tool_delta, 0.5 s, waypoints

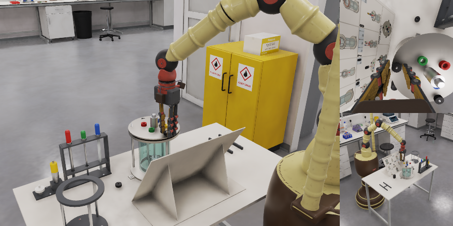R -7 574 1118, 1 100 0, -76 1 66, 33. Base. Camera 810, 0 41 91, 100 -1 0

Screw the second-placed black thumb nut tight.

R500500501500500557467 B500500500
